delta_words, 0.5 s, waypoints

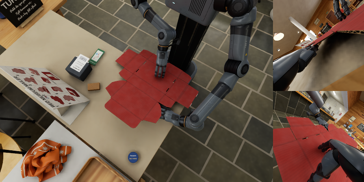R 130 1001 535, -2 100 -8, -16 -8 -98, 96, tips 17 -12 122, 29 106 123, 6 107 124, -18 107 121. L 111 1042 215, -53 85 1, 78 49 -39, 28, tips 58 -103 74, 33 -143 96, 6 -153 102, -22 -144 97. Base. Camera 1821, -4 93 35, 100 4 0

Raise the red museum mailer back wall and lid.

R right 3 down 19 away 3 tipright 1t501500499i500500500m500500502r500500500 L left 12 up 28 near 10 tipnear 11 cw 9 tipleft 5t500500500i500500500m500500500r500499500 B500500500
